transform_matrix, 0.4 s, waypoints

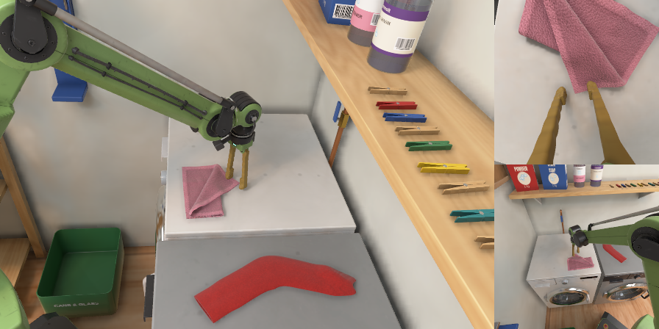R 771 -264 873, 0 0 -100, 12 99 0, 44. Camera 29 -779 1690, 64 42 -64, 61 -79 10
matrix: -0.993 0.116 -0.001 0.771 0.116 0.993 -0.003 -0.264 0.001 -0.003 -1.000 0.873; gripper: 0.044

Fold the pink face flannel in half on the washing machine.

matrix: -0.993 0.116 -0.002 0.772 0.116 0.993 -0.003 -0.255 0.002 -0.003 -1.000 0.866; gripper: 0.022
